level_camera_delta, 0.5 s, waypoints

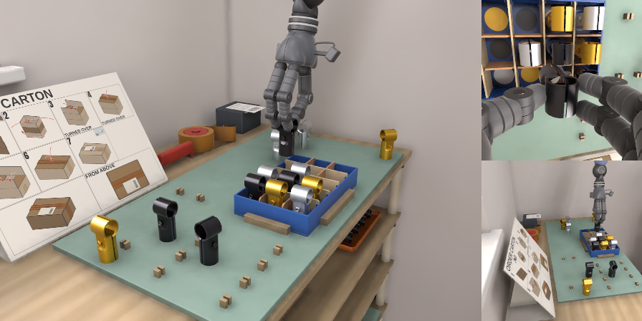R 97 268 884, -14 97 -19, -58 -24 -78, 28, tips 0 -26 176, 15 25 178, -15 25 178. Base. Camera 470, 0 38 93, 100 1 0

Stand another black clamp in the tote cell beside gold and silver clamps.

R578544482500495499486t500513495i500490497m500490497 B500500500
